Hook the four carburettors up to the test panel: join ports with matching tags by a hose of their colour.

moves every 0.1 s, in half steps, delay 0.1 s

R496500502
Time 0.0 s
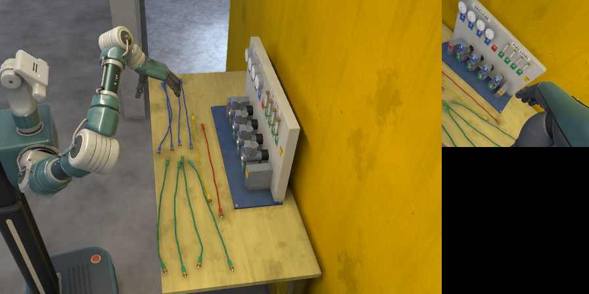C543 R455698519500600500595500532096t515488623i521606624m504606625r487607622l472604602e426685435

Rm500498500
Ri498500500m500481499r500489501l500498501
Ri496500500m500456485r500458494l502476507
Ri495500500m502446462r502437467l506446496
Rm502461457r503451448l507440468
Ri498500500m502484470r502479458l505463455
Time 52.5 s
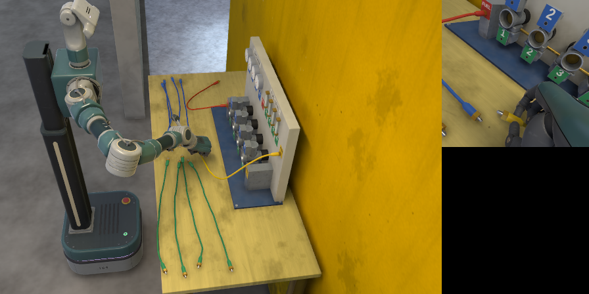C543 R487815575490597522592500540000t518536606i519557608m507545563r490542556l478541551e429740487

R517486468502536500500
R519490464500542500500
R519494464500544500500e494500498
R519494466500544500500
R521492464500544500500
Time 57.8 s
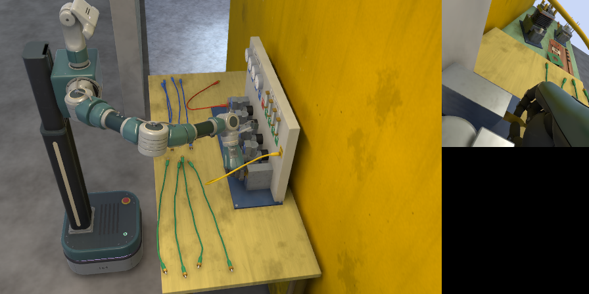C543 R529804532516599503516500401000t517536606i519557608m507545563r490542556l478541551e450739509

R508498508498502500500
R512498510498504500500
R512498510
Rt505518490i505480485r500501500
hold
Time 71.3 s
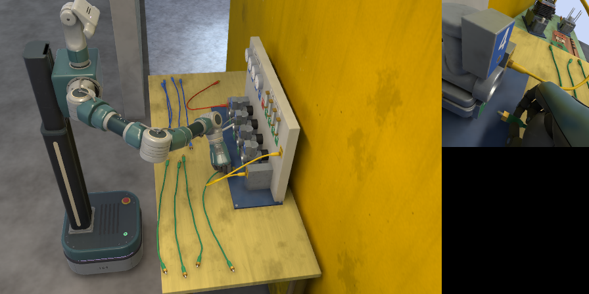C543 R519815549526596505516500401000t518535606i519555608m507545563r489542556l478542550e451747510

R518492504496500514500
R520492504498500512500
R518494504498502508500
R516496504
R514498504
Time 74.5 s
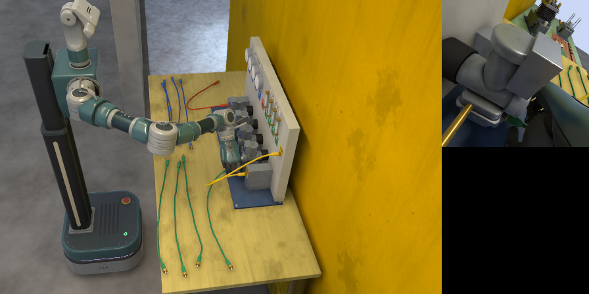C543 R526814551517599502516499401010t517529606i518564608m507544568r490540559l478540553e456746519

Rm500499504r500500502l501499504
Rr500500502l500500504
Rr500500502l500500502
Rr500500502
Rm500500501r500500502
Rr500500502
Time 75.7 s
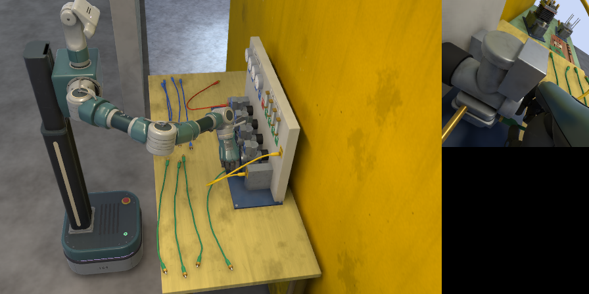C543 R525811550517599502516499401007t517531606i518564608m507543574r490540566l478539559e455745517

R456454497500490500500
R458448497500478498500
R462444499500468498500
R466446503502458498500
R470452507502452498500
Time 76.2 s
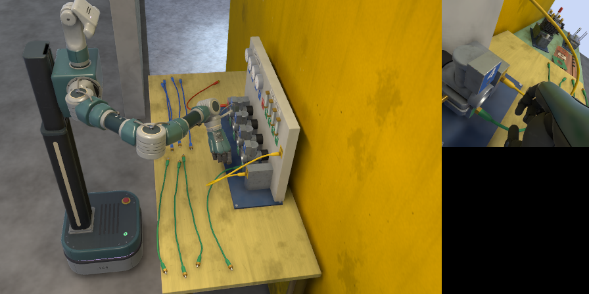C543 R514798550517598505534499406007t517531606i518564608m507543574r490540566l478539559e449739507

R466470509500452498500
R458490513500454498500
R450508515502454500500
R446520515502454500500
R444526515502454498500
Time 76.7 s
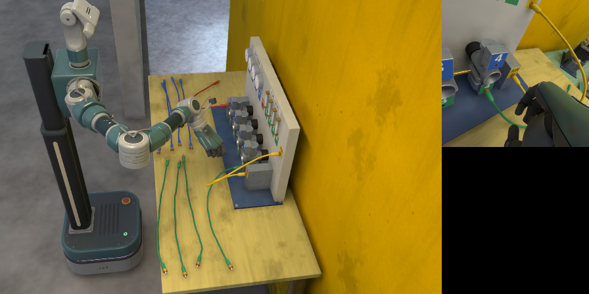C543 R504794553514598513572499430007t517531606i518564608m507543574r490540566l478539559e437737494

R444526517502454498500
R446524517502454498500
R446524515504456500500
R444524515504456500500
R444524515502454500500
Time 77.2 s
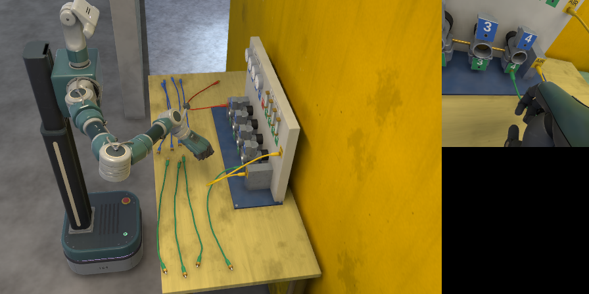C543 R489801557508598520594499466007t517531606i518564608m507543574r490540566l478539559e423741483

R446524517502454500500
R448524517504456500500
R452522515504460500500
R458518513502466500500
R470514509502476500500
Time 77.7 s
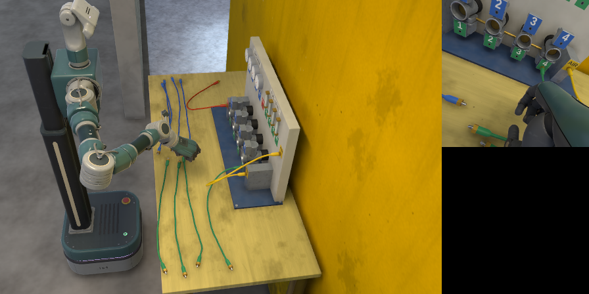C543 R475808561499597523600499506007t517531606i518564608m507543574r490540566l478539559e411744477

R482508506502486500500
R490504504500492500500
hold
hold
hold
R500504506500502506500
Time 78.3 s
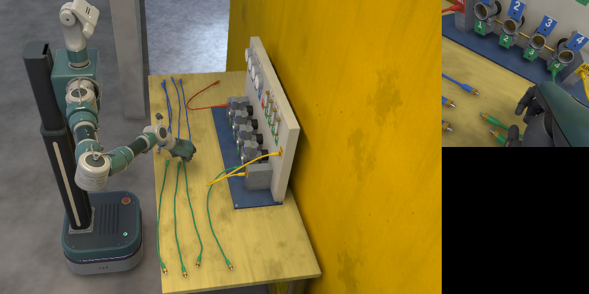C543 R472810562497597524599499517007t517531606i518564608m507543574r490540566l478539559e407745476

R500508512498502516500
R500514520496500526500
R500520526493500532500
R499526528493500532500
R500530526496500526500
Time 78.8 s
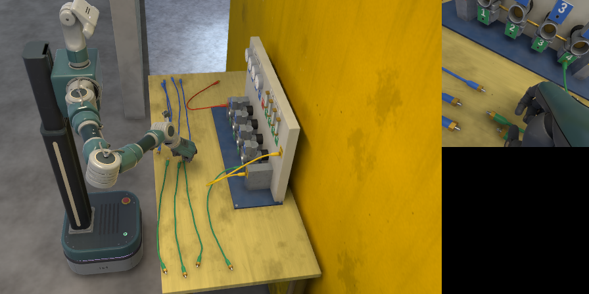C543 R471813565480596521597517516007t517531606i518564608m507543574r490540566l478539559e417744480

R498534520498500514500
R496534514e526494514
R496532506500500502500e516492510
R500524502
R498518502
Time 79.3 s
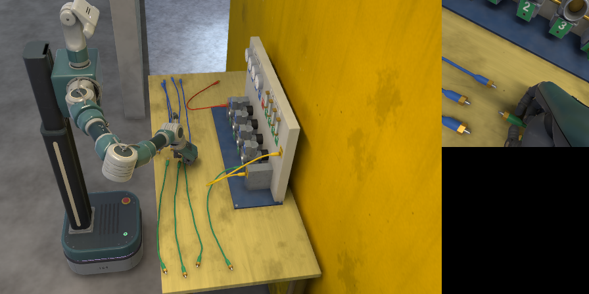C543 R471822570468593519594530515007t517531606i518564608m507543574r490540566l478539559e427744485

R498512502
hold
Rt500502500i500499501
Rt500505500i500497501
Ri500497501
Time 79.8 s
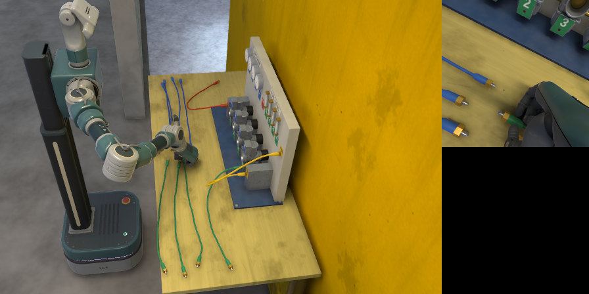C543 R472824570469593519595528515006t517531606i518561607m507543574r490540566l478539559e427744486

Ri500496501
Rt500502500i500496501
Rt500499499i500499500
Rt501502498i501498498m500500497r500501498l500501498
Rr500500497l501500497
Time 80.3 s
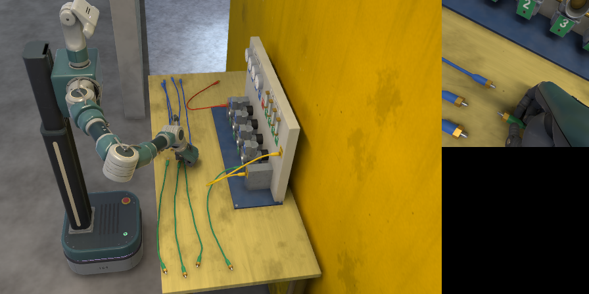C543 R472824570469593519595528515001t517534607i518558608m507543574r490540566l478539559e427744486

Rt501504498i501497499m500500497r500500497l501501497
Rm500500497r500500497l501501498
R492508502500500502500m500500497r500500497l500500498
R496506502500500496500m500500497r500500497l500500498
R500506504500500490500
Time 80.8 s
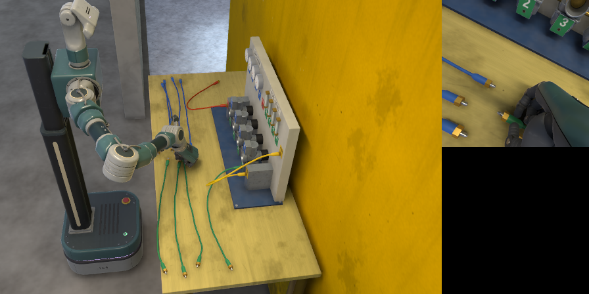C543 R472824569469593520595528515001t518534606i519558607m507543569r490540561l479540555e427744486

R506506504502500482500m500500497r500501498l500501498
R510504504504500474500
R510504502505500470500
R508506500505500470500i500498499m500501499r500501499l500501499
R504504500502500480500
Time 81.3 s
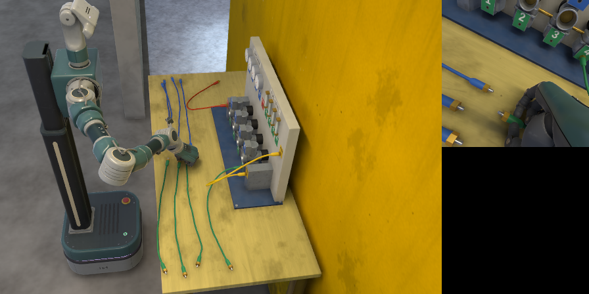C543 R475825570487597522598509516001t518534606i519557607m507543565r490541559l478541553e424747484

R500506500500500490500
hold
hold
hold
Rt499508497i501493497m500500501l501499501
Rt500515493i502487493
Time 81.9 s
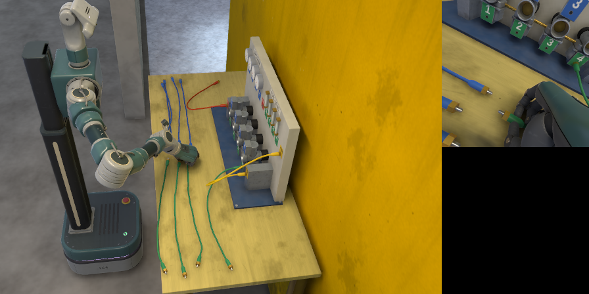C543 R475825570496597523599500516001t519535605i519557607m507544565r490542558l478542552e422749483

Rt501521488i503482488m500500499
Ri503482488r500501499l500501499
Ri503481487m500501498
R498500502r499501498l500501498
hold
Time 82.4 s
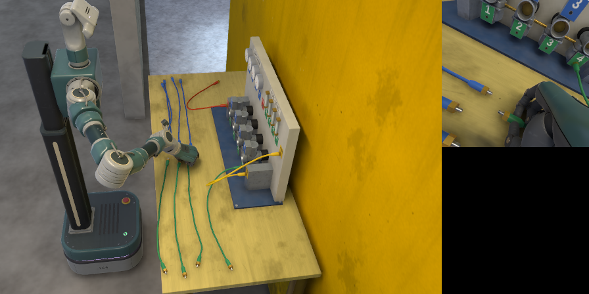C543 R476825570496597523599500516001t518535605i519557607m507545564r490542557l478542552e422749483

hold
R498500500
hold
R498498502
hold
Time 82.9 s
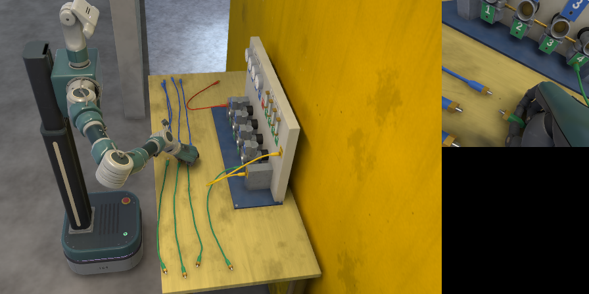C543 R476825570496597523599500516000t518536606i518557608m507545563r489543556l478542551e422749483

hold
hold
Rt501516491i503484490
R498504500t500506497i501494497
R500506498t500499500i499500500
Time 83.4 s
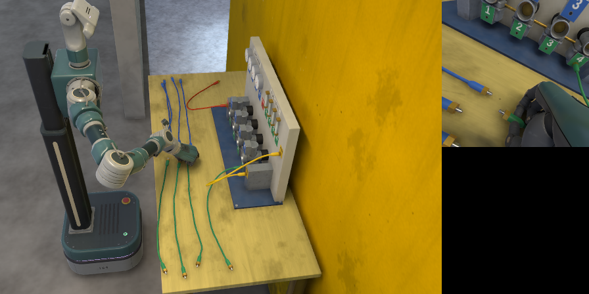C543 R476825571496597523599500516000t518536606i519557608m507545563r489543556l478542551e422749483

R500506498t500498500i499501500
Rt500498500i500502500
Rt500497501i500503500
Rt499498501
hold
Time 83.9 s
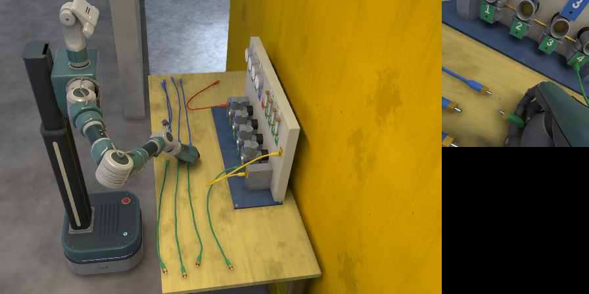C543 R476825570496597523599500516004t519533606i518560608m507545563r489543556l478542551e422749483

Rt498499500
hold
Rt498499500i499501500
R498504500
Rt498502501i500498501m499498511r501498510l501497509
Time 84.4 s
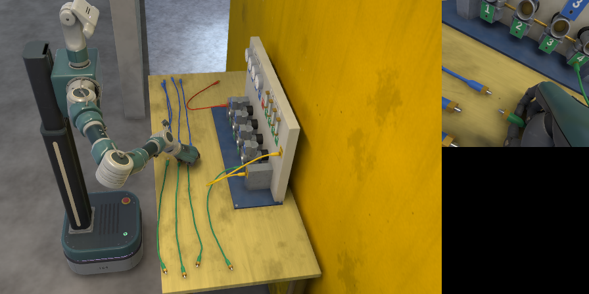C543 R476825570496597523599500516006t519532606i518561608m507545563r489543556l478542551e422749483

Rt499504501i501496501
Ri500496500
Rt500499500i500499500
Rt500507496i501492496m500501499r500500499l500500499
Rt501515491i503485491m500500497r500500497l500500497
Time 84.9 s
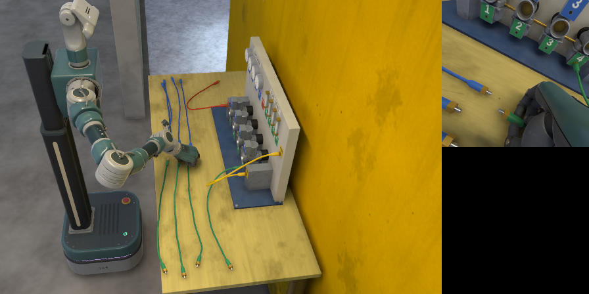C543 R476825570497597523599500516002t518534607i518559608m506543574r490541566l479539560e422749483

Rt502521487i504481487l501500497
Rt502519488m500500497r499500497l501501497
Rt502520489i503481488m500500497r499500497
Rm501500497l500500498
Rm501500497r500500497l500500498
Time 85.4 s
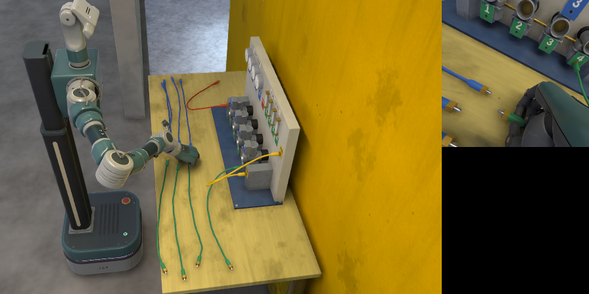C543 R476825570497597523599500516000t518536605i519557607m506543569r490541561l479540556e422749483

hold
Rm500500497r500501497l500501498
hold
R498496500
R496486502m500501498r500501498l500501499
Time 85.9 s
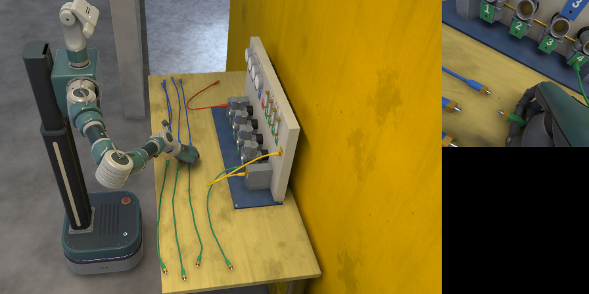C543 R476825570497597523599500516000t518536605i519557607m507543565r490541558l478540552e422749483

R498470502t503518489i503483488
R498458502500502500500t502514492i502486491m500501498r500501498l500501498
R502454502500506500500t501509495i501490495m500501498
R506458502500512500500t501508496i501491495r500501499
R514470502502520500500m500501500
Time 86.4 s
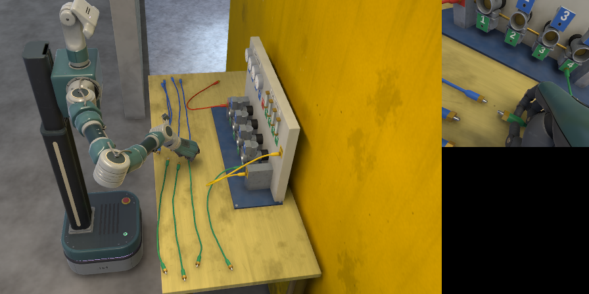C543 R476816570497597524599500513001t518535606i518557608m507545562r490542555l478542550e421747482

R520484504502530500500
R524494502502536500500
R524500502500540500500
R526502502500542500500e541504529
R526502504500542498500e543502531
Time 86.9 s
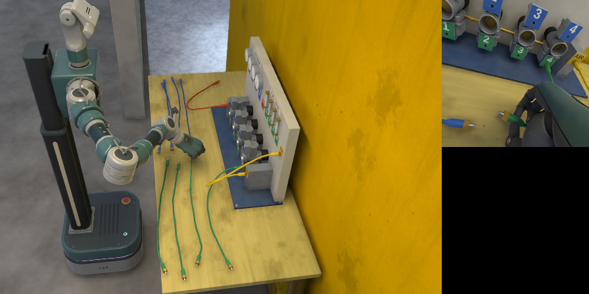C543 R483814570504597525598500481001t518535606i518557608m507546562r490543555l478542550e427747486

R526502504500542498500
R526502502502542498500
R526502502502540500500
R526502504500540500500
R524502504500542498500
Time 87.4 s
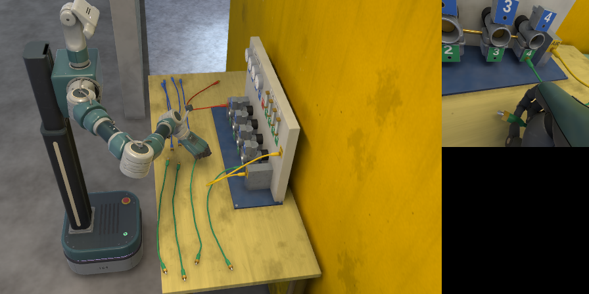C543 R491814571515596523584500445001t518535606i518557608m507546562r490543555l478542550e438749495

R526502504500542498500
R526502504500542498500
R526502504500540498500
R526502504500540498500
R526502504500542498500
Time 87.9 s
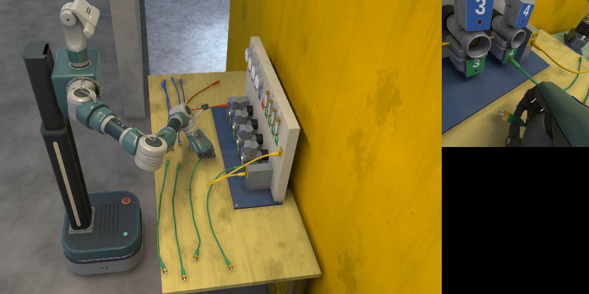C543 R499815571524596516557500418001t517535606i518557608m507546562r490543555l478542550e448752506

R526500504500542498500
R528500505500540498500
R532502507500536500500e523504544
R534502507498528502500e523492544
R536500507498520502500e521480540
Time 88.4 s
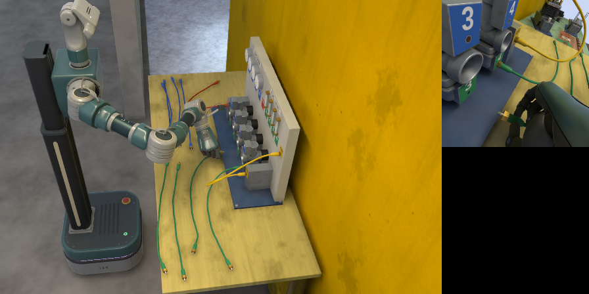C543 R507816572529595507523500403001t517535606i518557608m507546562r490543555l478542550e455755518

R534498507500512502500
R526496506500504502500
R518498504
R508498502500500500500
Rt503509496r500500501l500500501
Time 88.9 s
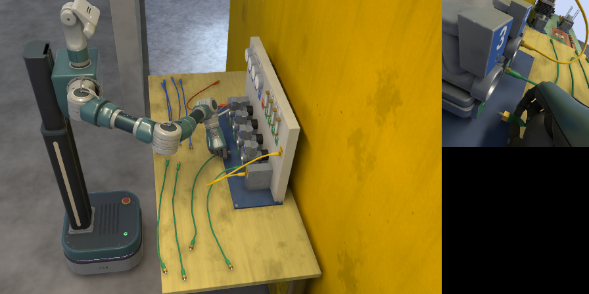C543 R515816573528596504516500401001t517535606i518557608m507546562r490543555l478542550e459752525

hold
hold
R498498502
hold
R500498502498500502500
R506494504498498508500
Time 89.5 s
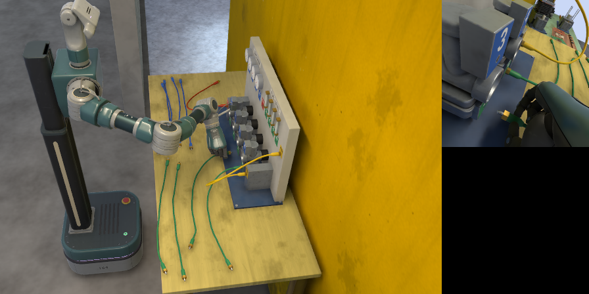C543 R515816573528596504516500401001t519535606i518557608m507546562r490543556l478542551e459752526

R512492506498496512500
R518492508498496514500
R520494508498498512500
R518496506
R514498504
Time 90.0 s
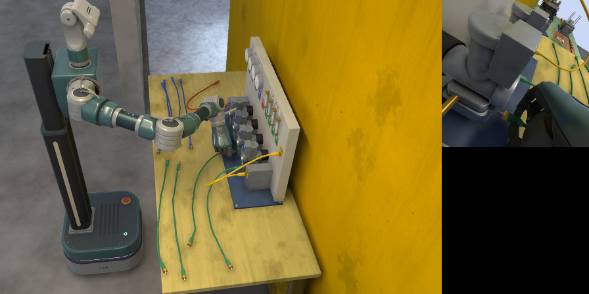C543 R519814574518598503518500402001t519535606i518557608m507546562r490543556l478542551e460751530

R512498504
R512498506500502498500
R510498508t502512494i502489493
R508500506500502500500t502514493i503487492
Rt503516491i504485490
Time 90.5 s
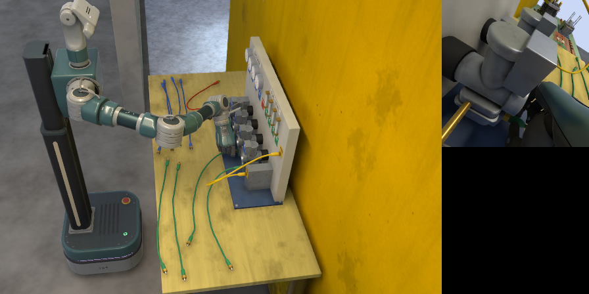C543 R522814575518598503517500402001t518535606i518557608m507546562r490543556l478542551e461751533

R504498504t504518490i504483489
Rt504520488i504481487
hold
R506498504
R514498506500504498500i504481486
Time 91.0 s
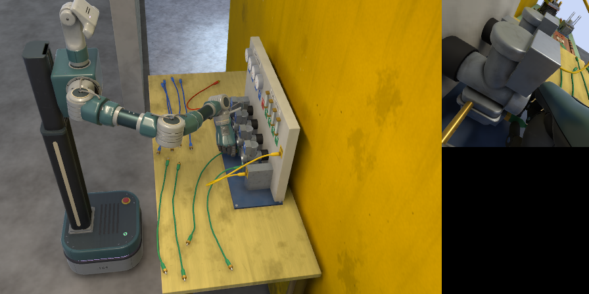C543 R522814575517599503517500401000t518536606i519557608m507546562r490543556l478542551e461751534

R516498508
R510498508500502500500
hold
hold
R510498506
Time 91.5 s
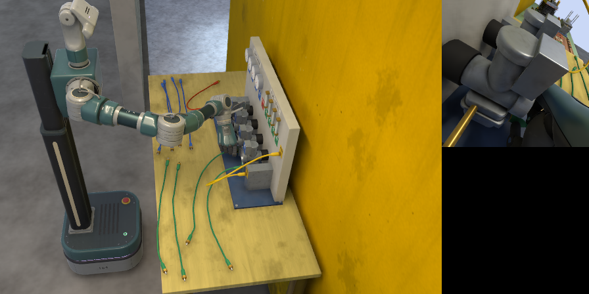C543 R523814575517599502514500401000t516537605i519557608m507546562r490543556l478542551e462751536

hold
R504498502500496498500
R496498498500492498500t504519488
R494498498
hold
hold
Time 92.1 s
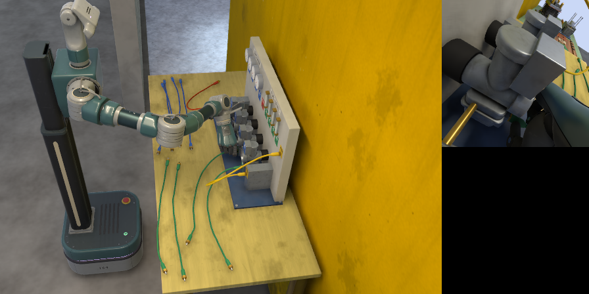C543 R523814575518598503518499402000t517537605i519557608m507546562r490543556l478542551e462751534

Rt503515491i503485490
Rt501505497i501494497
R498498502t500499500i500501500
Rt500499500
Rt500498500i500502500
Rt500497501i500502499
Rt500497501i500503500
Rt500498500
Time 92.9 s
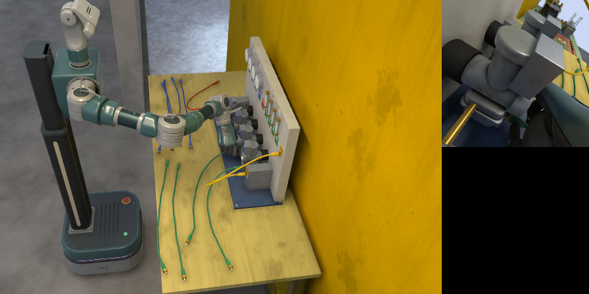C543 R523814575518598503518500402004t517533606i519560608m507546562r490543556l478542551e462751534

Ri499502500m500499504r500499502l501498502
Rm500499506r500498506l500499503
Rt501500500m500500506r500500505l501498505
Rm500500506r500499503l500500504
Rm499499505r500500502l500500502
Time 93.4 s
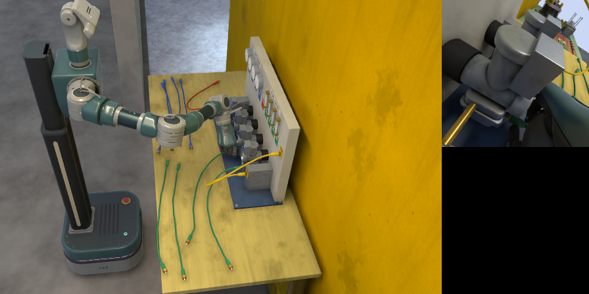C543 R523814575518598503518499402007t517531606i518563608m507545568r490541561l478540554e461751533

Rm499499504r500500502l500500502
Rr500500502
Rm500500502r500500502
R498494502l501500501
R494488500r500500502
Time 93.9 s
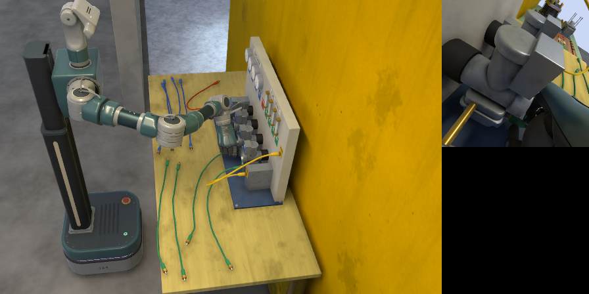C543 R523814575518598503518499402007t517531606i518563608m506543574r490541564l478540558e461751533

R486478500r500499501l500500501
R478470498r500499501
R464466495500496500500l500499501
R450466491500492500500e489470462
R442472485500484500500e485464452
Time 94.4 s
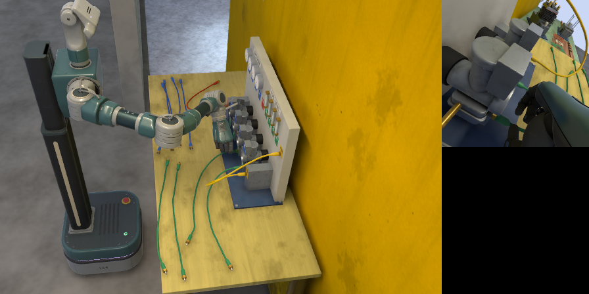C543 R517808574518598503520500402007t517531606i518563608m506543574r490540566l478539560e460748529

R438480483500476500500e475472442
R438492479500466500500e469486433
R440498477500460498500e461490427
R442502477502456498500
R444504477502456498500
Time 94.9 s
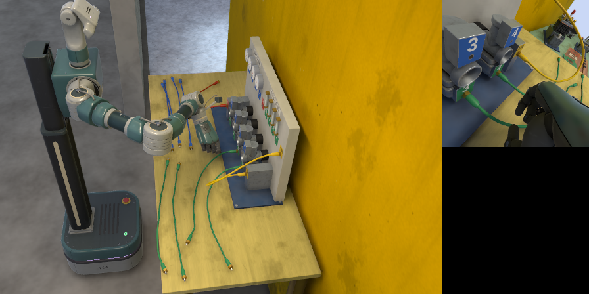C543 R502805568518598509547499412007t517531606i518563608m506543574r490540566l478539560e453741513

R444506477502456498500
R442508477502456500500
R442508477502456500500
R444506477502458498500
R444506477502458498500
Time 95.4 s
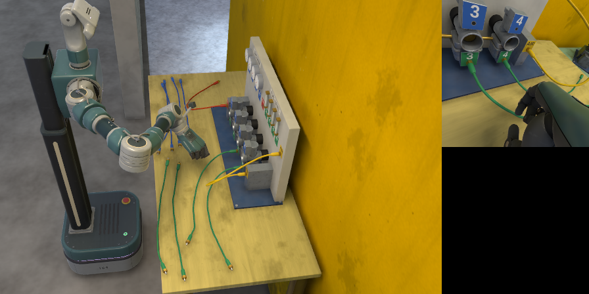C543 R487807562513598517579500439007t517531606i518563608m506543574r490540566l478539560e437741494

R442506479502456498500
R442506479502456500500
R446506477502458500500
R452506479502462500500
R458506483502468500500
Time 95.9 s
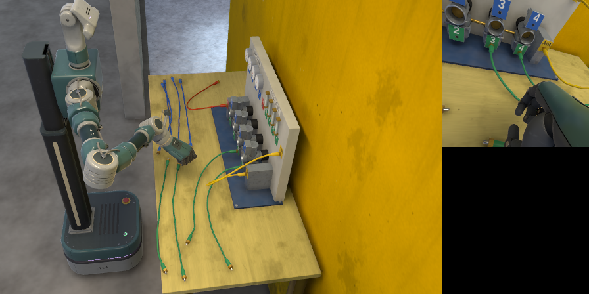C543 R472809556506597522597500474007t517531606i518563608m506543574r490540566l478539560e413744478

R470504489502476500500
R480502496502484498500
R490500500
hold
hold
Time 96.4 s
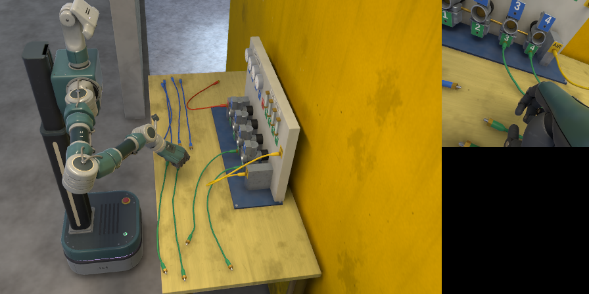C543 R466810553503597524600499490007t517531606i518563608m506543574r490540566l478539560e398745473

R500510506500498502500t500498500i500502500
R500520512498496502500
R502534518498494500500
R502544520500494500500
R502544516
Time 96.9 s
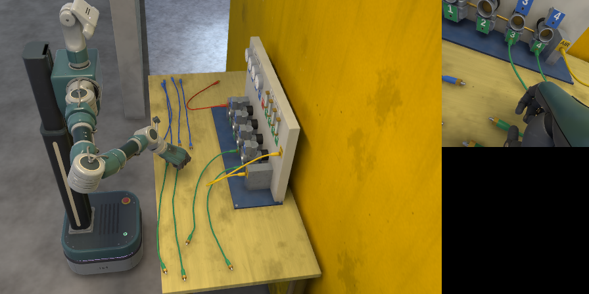C543 R467815556502597523600500494010t517529606i518565608m506544574r490540566l478539560e403746474

R500538510
R498532504
R496524502
R498516502
R498510502
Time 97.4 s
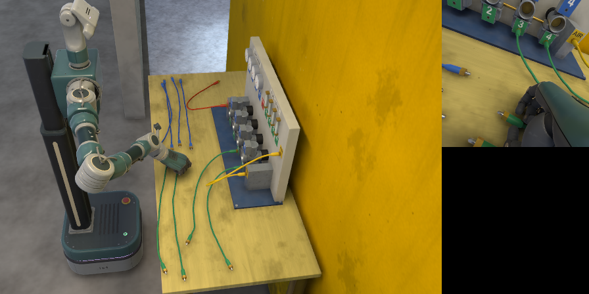C543 R467824558501597524600500494010t518529606i518565608m506544574r490540566l478539560e408747476

R498504500
hold
R498500502
Rt500502500i500497500
Rt500505500i500495500
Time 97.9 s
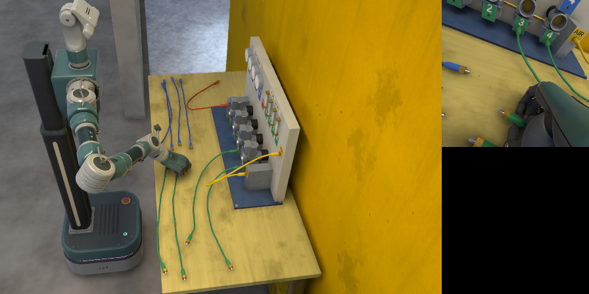C543 R467825558501597524600500494010t518529606i518565608m506544574r490540566l478539560e409748477

hold
Ri501495500
Ri501495500
Rt500499500i500499500
Rt501505497i501494496m500500498r500500499l500501499
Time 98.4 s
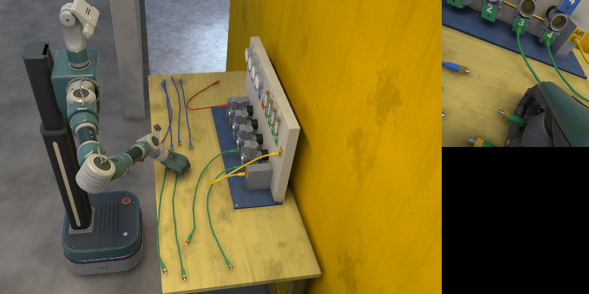C543 R467825558501597524600500494003t518534606i519559608m506544574r490540566l478539560e409748477

Rt502514492i503487492m500500497r500500497l501500497
Rt503519488i504482488m500500497l501501497
Rt502514492i500487492m500500497r500500497
Rt502511495i496490495m500500497r500500497l501501497
Rt502508497i500493498m500500497
